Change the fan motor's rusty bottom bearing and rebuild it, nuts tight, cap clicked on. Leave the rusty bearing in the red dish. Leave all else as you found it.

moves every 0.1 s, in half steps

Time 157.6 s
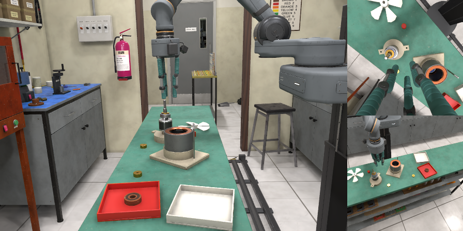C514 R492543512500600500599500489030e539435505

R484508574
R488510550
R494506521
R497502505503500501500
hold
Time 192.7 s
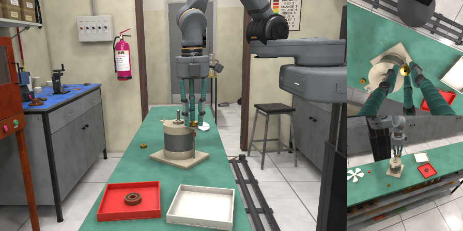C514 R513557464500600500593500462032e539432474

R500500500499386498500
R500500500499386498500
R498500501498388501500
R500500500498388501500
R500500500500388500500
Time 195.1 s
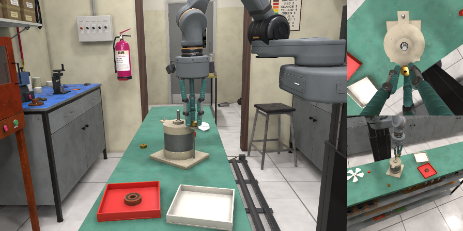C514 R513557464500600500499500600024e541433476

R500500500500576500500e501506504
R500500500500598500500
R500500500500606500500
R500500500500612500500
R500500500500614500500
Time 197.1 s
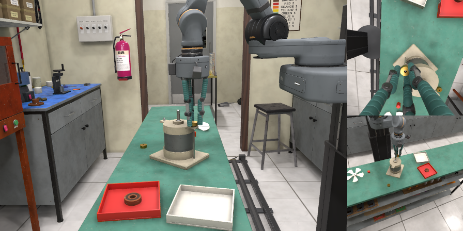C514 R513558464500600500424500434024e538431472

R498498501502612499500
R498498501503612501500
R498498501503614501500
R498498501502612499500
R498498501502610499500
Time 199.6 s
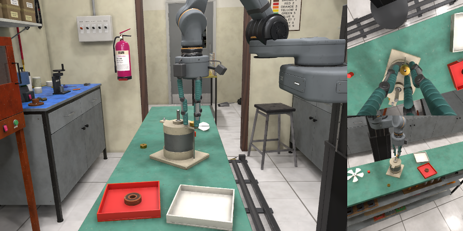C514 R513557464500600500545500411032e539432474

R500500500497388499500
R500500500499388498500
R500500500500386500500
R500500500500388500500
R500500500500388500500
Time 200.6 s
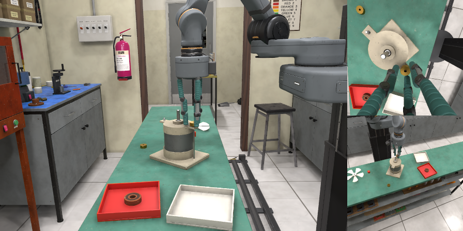C514 R513557463500600500556500583032e540433476

R501500502500398500500
R500500500500414500500
R500500500500450500500
R500500500
R500500500500498500500
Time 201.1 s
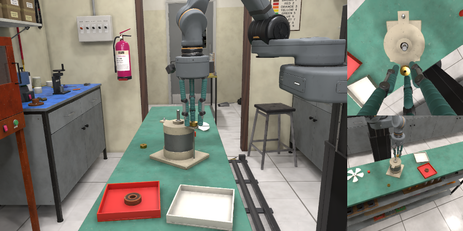C514 R513557464500600500498500600032e541433476

R500500500500500500488
hold
hold
hold
hold
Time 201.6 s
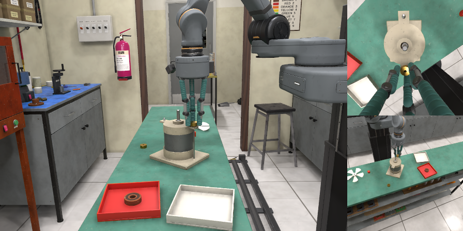C514 R513558463500600500498500600024e541433476

hold
R498500501500500500494
hold
hold
hold
hold
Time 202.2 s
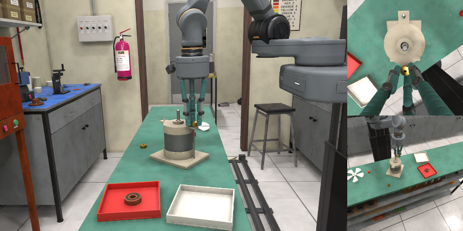C514 R513558463500600500498500600024e541433476

R498500501500538500500
R498500501500576500500e501502502
R498500501500598500500
R500500500500608500500
R500500500502612499500
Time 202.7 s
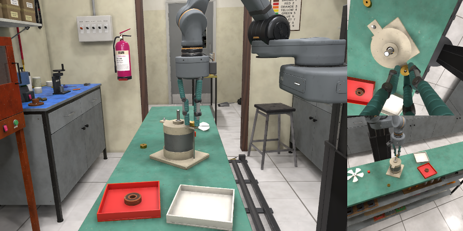C514 R513558464500600500561500579024e540433476

R500500500502612499500
R500500500500612500500
R500500500500612500500
R500500500502612499500
R500500500503612501500
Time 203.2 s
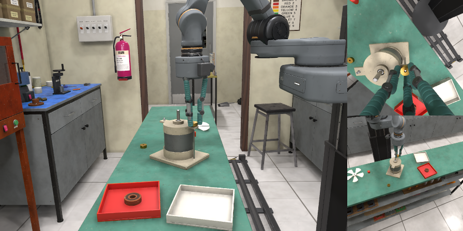C514 R513558464500600500599500488024e539433475

R500500500503614501500
R500500500502612499500
R500500500500612500500
R497500499500612500500
R497500499502612499500e500500500
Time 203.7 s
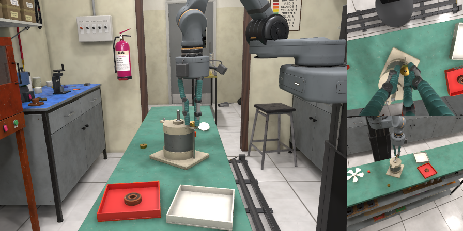C514 R513558464500600500539500408024e539432474

R497500499502614499500
R497500499501612502500
R497498499501612502500
R497498499501614502500
R498498501503612501500
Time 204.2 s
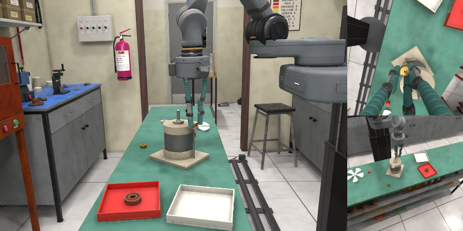C514 R513558464500600500440500420024e538431473

R498498501503612501500
R498498501503612501500
R498498501500612500500
R498498501502614499500
R498498501503614501500
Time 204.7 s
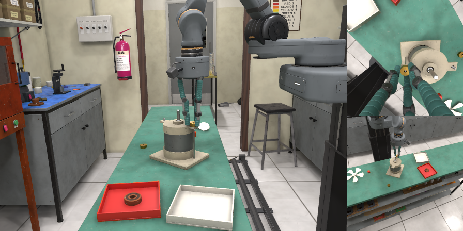C514 R513558464500600500401500512024e537431472

R498498501503610501500
R498498501502602499500
R498498501502588499510
R498498501502548499508
R500500500502504499500
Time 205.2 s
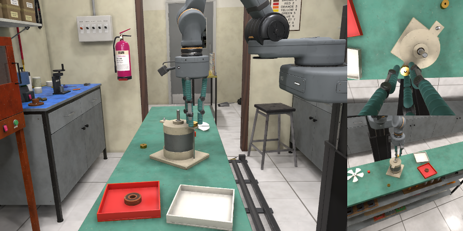C514 R512557464500600500440500580031e536430470

R503500501500460500500
R502500499500430500500
R501500502500406500500
R500500500500394500500
R500500500500390500500
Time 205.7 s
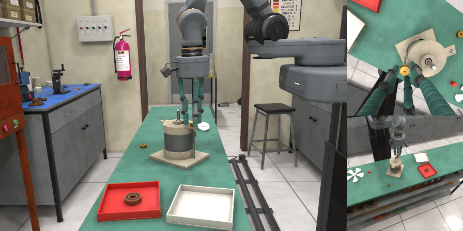C514 R512557464500600500403500526032e537430471

R500500500499388498500
R500500500497386499500
R500500500497386499500
R500500500498388501500
R500500500500388500500
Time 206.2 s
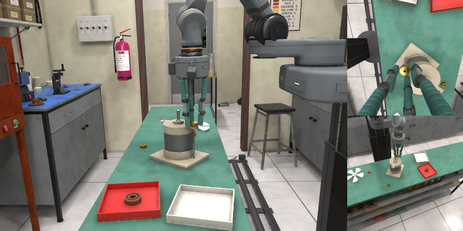C514 R512558464500600500429500430032e538431472

R500500500500388500500
R500500500499388498500
R501500502497386499500
R500500500497386499500
R500500500500386500500
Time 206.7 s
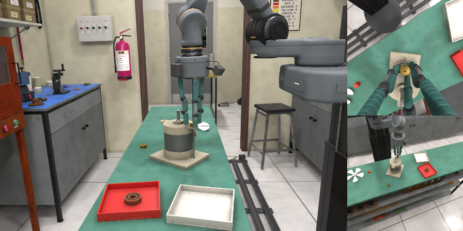C514 R513557464500600500525500403032e539432474

R500500500500388500500
R500500500500388500500
R500500500499386498500e507506510
R500500500499386498500
R500500500497388499500
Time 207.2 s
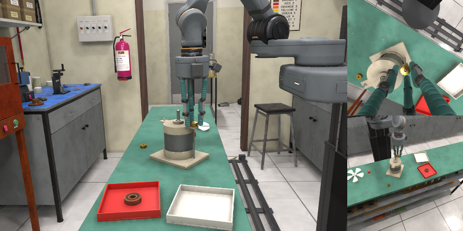C514 R513557464500600500596500474032e540433475

R500500500498388501500
R498500501500386500500
R500500500500388500500
R500500500499386498500
R500500500499386498500
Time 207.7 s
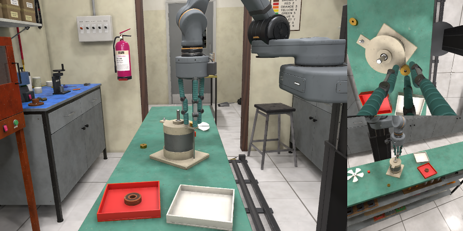C514 R513557464500600500572500569032e540433476

R500500500498388501500
R500500500498400501500
R500500500500416500500
R500500500500450500500
hold
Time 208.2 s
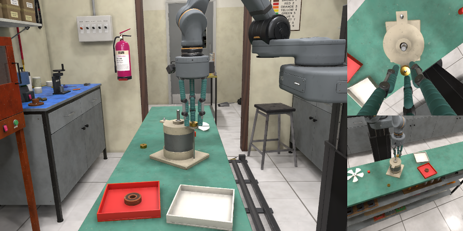C514 R513558464500600500500500600032e541433477

R500500500500498500500
R500500500500500500488
hold
hold
hold
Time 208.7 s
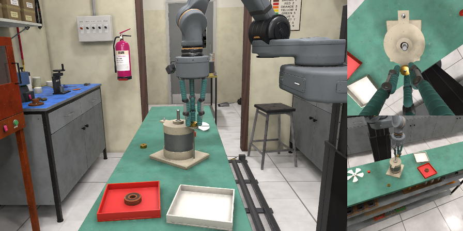C514 R513558463500600500498500600025e541433477

hold
hold
R498500501500500500495
hold
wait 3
R498500501500536500500
